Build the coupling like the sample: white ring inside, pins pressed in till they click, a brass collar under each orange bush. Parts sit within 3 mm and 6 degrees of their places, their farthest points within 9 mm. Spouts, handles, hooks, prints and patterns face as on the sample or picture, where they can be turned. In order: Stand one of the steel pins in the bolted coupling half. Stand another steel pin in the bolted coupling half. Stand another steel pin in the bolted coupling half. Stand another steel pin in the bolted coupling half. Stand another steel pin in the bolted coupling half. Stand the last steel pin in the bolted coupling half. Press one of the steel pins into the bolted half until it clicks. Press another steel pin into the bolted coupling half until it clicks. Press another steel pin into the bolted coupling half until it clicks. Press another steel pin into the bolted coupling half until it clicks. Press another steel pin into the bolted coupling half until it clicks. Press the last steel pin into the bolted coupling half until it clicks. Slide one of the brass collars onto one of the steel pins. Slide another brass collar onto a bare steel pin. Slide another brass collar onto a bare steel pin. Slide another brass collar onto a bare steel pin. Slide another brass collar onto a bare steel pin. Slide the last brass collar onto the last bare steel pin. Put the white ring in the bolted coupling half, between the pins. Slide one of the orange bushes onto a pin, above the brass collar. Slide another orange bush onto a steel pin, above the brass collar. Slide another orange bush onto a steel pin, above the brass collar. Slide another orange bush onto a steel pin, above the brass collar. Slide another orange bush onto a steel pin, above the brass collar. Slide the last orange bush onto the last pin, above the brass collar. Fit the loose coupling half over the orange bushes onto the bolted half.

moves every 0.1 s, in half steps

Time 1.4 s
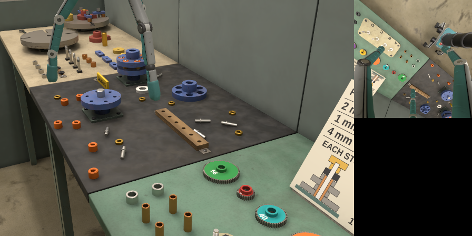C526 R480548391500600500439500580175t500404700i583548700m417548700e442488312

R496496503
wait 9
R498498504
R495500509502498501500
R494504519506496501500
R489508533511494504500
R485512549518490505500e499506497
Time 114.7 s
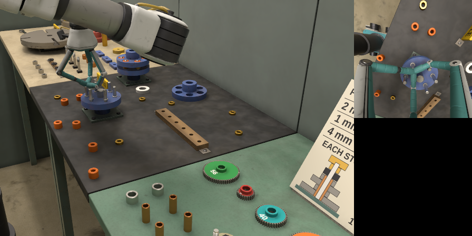C526 R436613524500600501588499548000t500499662i505504663m495504663e493551453

R496510500i469481476m533479475
R497486496e507486499
R505470482
R516462463m533480473
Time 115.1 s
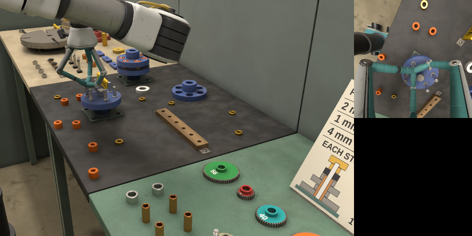C526 R436611523500600500588500548000t500498664i505503664m496503665e494550454

R523470449t500526479i469482474
R526496444
R520522459
R511540476
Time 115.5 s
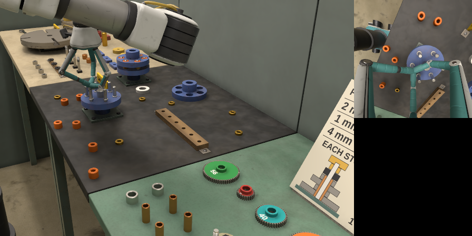C526 R441611515500600500588500548000t500499664i505503664m496503665e498549446

R502546492
R496548498
R496546498t500526480
R497534501
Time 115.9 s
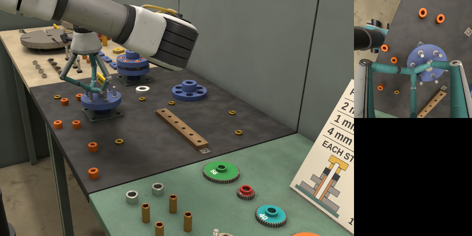C526 R441613515500600501588499548000t500499662i505504663m495504663e498550444

R497510501t500523485i471482480m530481479
R502486501t500520487i474484483m527482482
R518470501t500518490i477485486m525484485
R537462500t500519488m525485483
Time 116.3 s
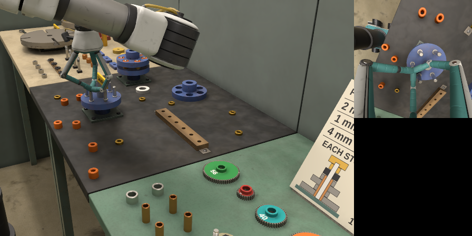C526 R441612515500600500588500548000t500498664i505503665m496503666e498550444

R554472498t500520486i476486482m525485481
R559496496t500521485i475486481m526484480
R543522496i475485481m527484479
R523540499t500521484i474485480m527483478e504506477
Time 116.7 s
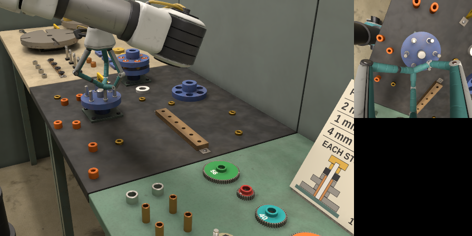C526 R450610514500600500588500548000t500499665i505503665m496503666e501547439

R507546499t500522484m528483478
R498548499t500522483i473484479m528483477
R498544499m529482477
R498536499t500523484i472483479
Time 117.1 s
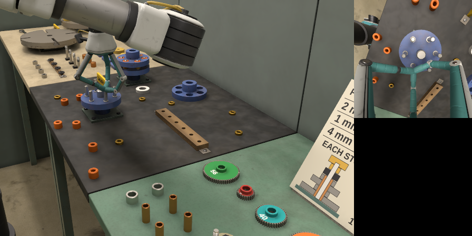C526 R451613515501600501588499548000t500499662i505504663m496504663e501547438

R498512499
R498486499t500523484m530481478
R498462499t500524484i471482479m530481477
R498442499t500525482i470482477m531481475
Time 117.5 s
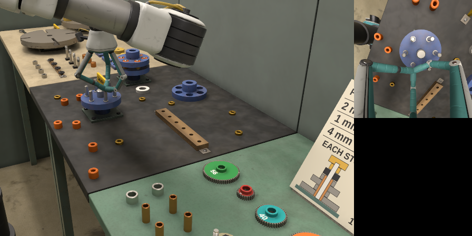C526 R451611515500600500588500548000t500499664i505503665m496503666e501547439

R496430498t500525480i470482475m532481473
R496434498t500526479i469482474m532481472
R497454501i469481473m533480471
hold
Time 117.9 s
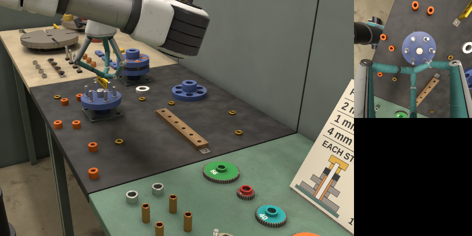C526 R451602514500600500588500548000t500499664i505503665m496503665e502542440

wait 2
Rt500523482i472484478m529483476
Rt500519486i477487483m525486482
R502498508500502500500t500515488i480489485m521488484
R514500524500508500500t500500496i494497495m507497494
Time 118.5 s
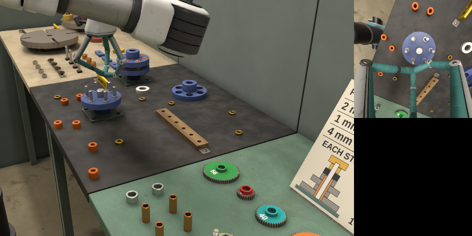C526 R451601515500600500588500548000t500498664i505503665m496503666e502542440

R531514551500518500500t500483501i510507502m489507501
R552540581500528500500t500477503i517511504m483512503
R564566604500536500500t500482504e478518545
R575582617501540498500i508505502m492505502
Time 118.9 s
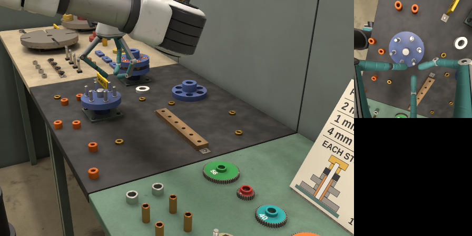C526 R457604523499600499592501539029t500478666i517511668m483512667e500543445

R577588622501542498500i501501500m498500500
R578588620501544498500t500501501
R568584605501538498500i499499500m500499500
R552576579502528496500t500501500m501499500
